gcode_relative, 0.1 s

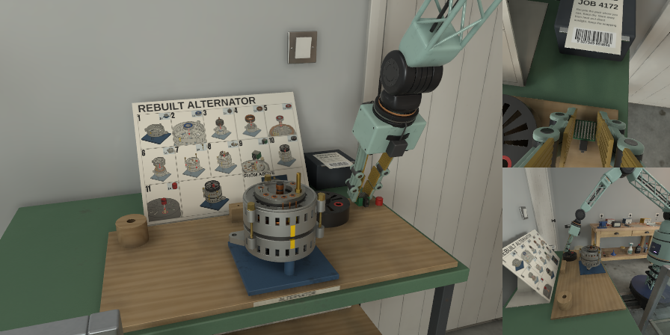R 1073 -7 48, 41 0 -91, 0 -100 0, 29. Camera 245 492 470, 90 -23 -36, -26 -97 -2

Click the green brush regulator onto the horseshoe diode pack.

G91 G1 X0.0 Y0.0 Z7.9 A0.0 B0.0 C0.0 S0.3
